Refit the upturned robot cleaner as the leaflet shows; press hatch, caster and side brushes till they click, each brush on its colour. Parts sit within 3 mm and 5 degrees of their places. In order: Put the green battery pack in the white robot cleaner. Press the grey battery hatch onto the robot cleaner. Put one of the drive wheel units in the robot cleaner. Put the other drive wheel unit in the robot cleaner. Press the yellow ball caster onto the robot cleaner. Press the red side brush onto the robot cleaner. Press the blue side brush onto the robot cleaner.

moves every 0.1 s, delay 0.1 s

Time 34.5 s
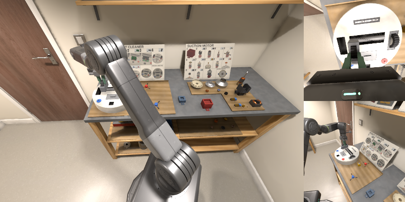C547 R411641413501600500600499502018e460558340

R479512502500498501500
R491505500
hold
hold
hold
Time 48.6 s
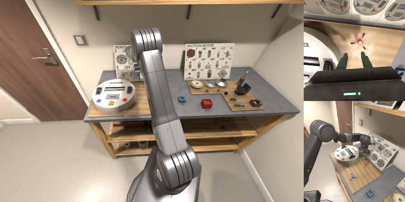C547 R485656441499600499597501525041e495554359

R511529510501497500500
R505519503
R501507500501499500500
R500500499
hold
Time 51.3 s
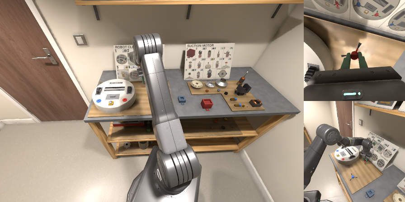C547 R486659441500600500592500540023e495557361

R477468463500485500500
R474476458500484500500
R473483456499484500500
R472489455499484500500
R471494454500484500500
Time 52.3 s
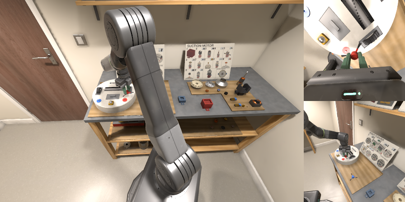C547 R457648396501600500554500584023e486532329

R493511486500492501500
R498505494500496501500
R500500499500499500500
hold
hold
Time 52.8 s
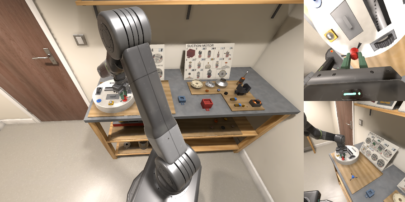C547 R453652391500600500546500589023e483532327

hold
R501499499499504499500
R501500498499507497500
R501502498499505498500
R501504499
R502505500
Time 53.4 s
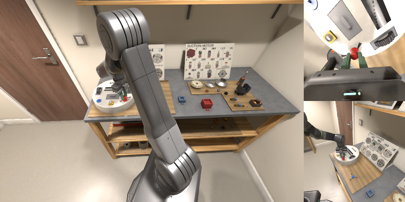C547 R453652390503600499552500586023e482533328

R501506499
R501507499
R501509499
R502511499
R501509499
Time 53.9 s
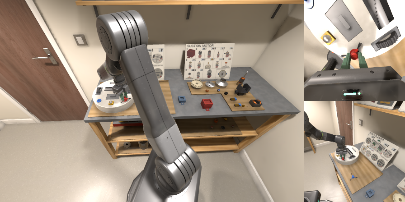C547 R453656391502600499552500586023e481535329

R502509499
hold
R502506499
R502502499
R502499499
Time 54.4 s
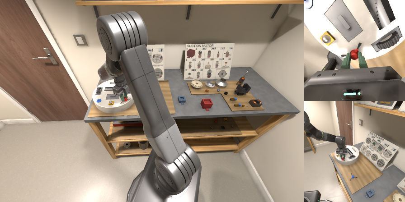C547 R453656391502600498552501586023e481535330

R502497499
R502496499
hold
hold
R501496499501500499513
hold
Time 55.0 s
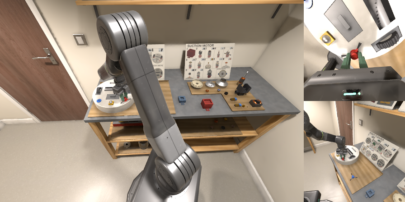C547 R454656390502600498552501586023e481535329

hold
hold
hold
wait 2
R502496499500500500500
R501498499
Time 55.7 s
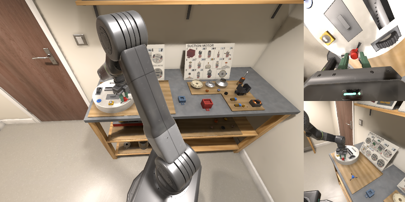C547 R454655390503600498552500585036e481534329

hold
R501495499
R503485499
R511481500
R524485500500501500500
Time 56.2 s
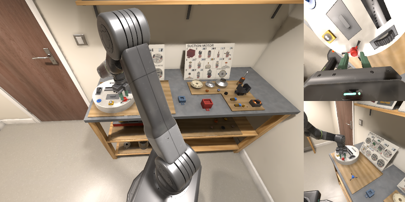C547 R455651391503600498552500586036e483533328

R536492501501502501504
R545500502501502501500
R549506502
R550511503500502500500
R549514502
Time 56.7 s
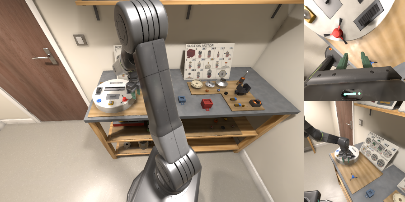C547 R477651392501600499554500584040e493529327

R548516502501502501500
R546517502
R544519501500501500500
R537519501500502500500
R527517501
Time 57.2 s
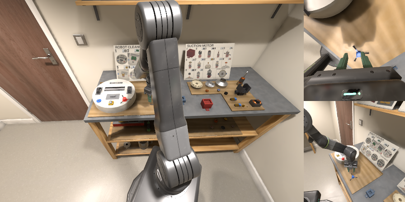C547 R502661393500600499557501582040e503530334

R515511500501501500500
R506505499
hold
hold
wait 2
R500509498
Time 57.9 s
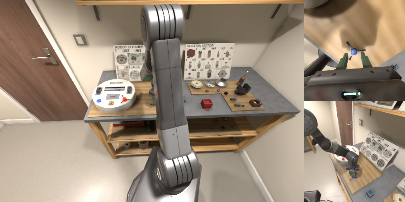C547 R507665393500600500558500581040e506532338

R500518498
R500518498
R500513499
R500506499
hold
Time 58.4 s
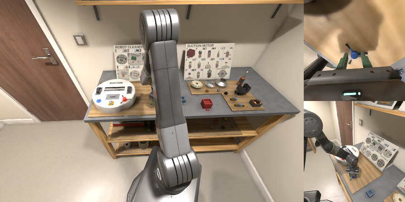C547 R507673393500600500558500581040e504536343

hold
R501499499500500500460
hold
hold
hold
hold
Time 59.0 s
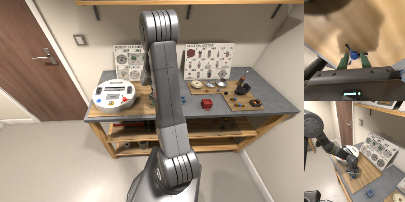C547 R507673393500600500558500581025e504536343

hold
R500495499500501500500
R499486499500502500500
R493476498501504500500
R483467497501507500500
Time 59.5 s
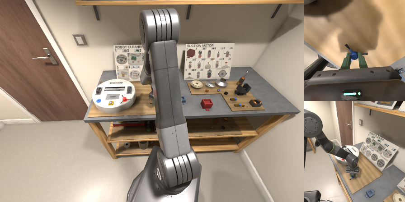C547 R507670393500600500559500581023e504535341

R472465497500509500500
R463469497499510500500
R456475497499511500500
R453479497500511501500
R451483497500512501500
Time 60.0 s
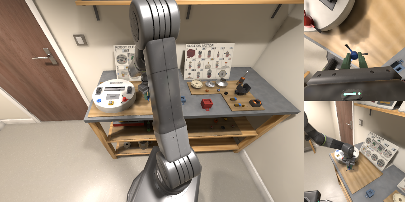C547 R490654392501600500572500569023e499528329

R451486496500512501500
R450488496500512500500
R450490497500513500500
R449492497500513501500
R449494497500513501500
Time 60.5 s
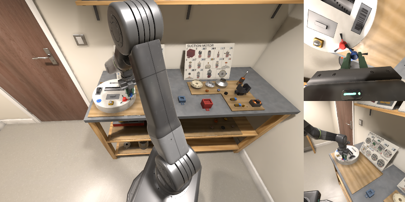C547 R462646391501600500587499550023e489529325

R449496496500513501500
R449497497500513501500
R449499497500512501500
R449501497500511501500
R451504497500511500500
